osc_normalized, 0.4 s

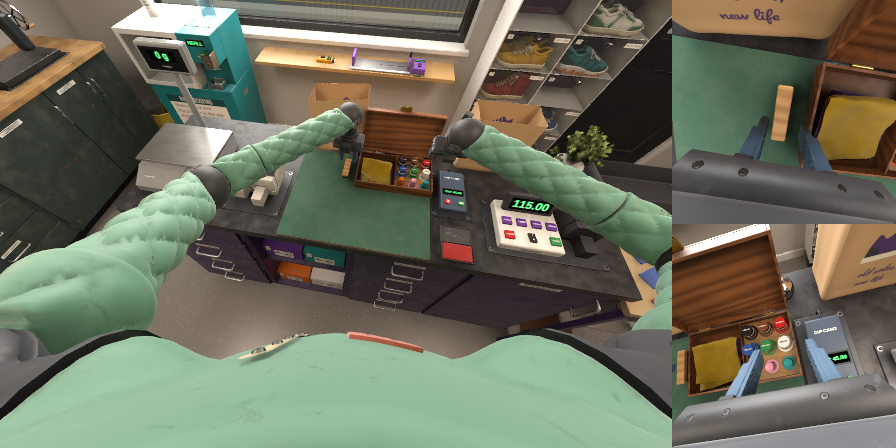R 791 -373 1075, 56 -11 -82, -20 -98 0, 59. L 890 -54 965, 12 -2 -99, -27 -96 -2, 42. Base. Head 0 58. Camera 136 -6 1680, 52 0 -85, 0 -100 0

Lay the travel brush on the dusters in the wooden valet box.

[0.000, 0.000, 0.000, 0.000, 0.000, 0.000, -0.07, 0.024, 0.028, -0.047, -0.009, 0.030, 0.101, 0.22, 0.000, 0.000, 0.000, 0.000, 0.000]
